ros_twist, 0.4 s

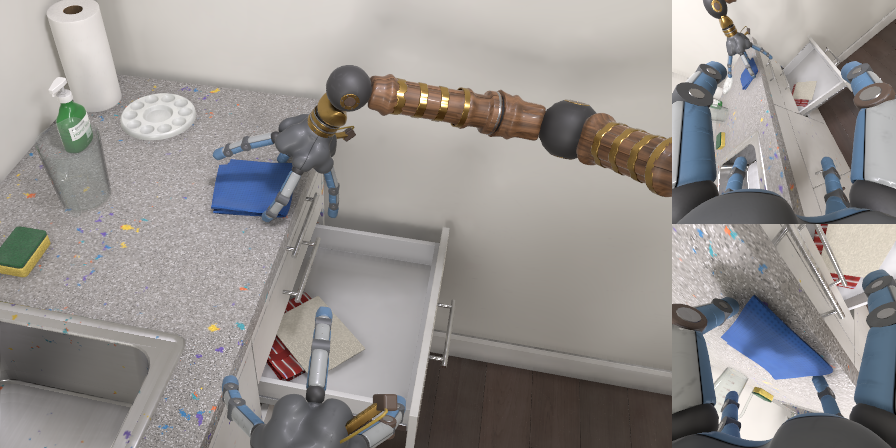R 878 -488 455, 52 7 -85, -12 99 0, 157, tips 0 -92 179, 130 0 169, -1 85 179, -131 0 169. L 655 61 599, 18 -84 -50, -98 -15 -10, 195, tips 0 110 179, 110 0 179, 0 -110 179, -110 0 179. Camera 502 565 1418, 17 -70 -69, -97 -22 -1

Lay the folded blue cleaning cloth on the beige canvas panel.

right_twist: {linear: {x: -0.056, y: 0.026, z: 0.001}, angular: {x: 0.00, y: 0.00, z: -0.28}}
right_gripper: {position: 0.142}
right_thumb: {thumb_x: 0.000, thumb_y: 0.000, thumb_z: 0.000}
right_index: {index_x: -0.007, index_y: 0.000, index_z: 0.007}
right_middle: {middle_x: 0.000, middle_y: 0.000, middle_z: 0.000}
right_ring: {ring_x: 0.007, ring_y: 0.000, ring_z: 0.004}
left_twist: {linear: {x: 0.000, y: 0.000, z: 0.000}, angular: {x: 0.00, y: 0.00, z: 0.00}}
left_gripper: {position: 0.195}
left_thumb: {thumb_x: 0.000, thumb_y: 0.000, thumb_z: 0.000}
left_index: {index_x: 0.000, index_y: 0.000, index_z: 0.000}
left_middle: {middle_x: 0.000, middle_y: 0.000, middle_z: 0.000}
left_ring: {ring_x: 0.000, ring_y: 0.000, ring_z: 0.000}
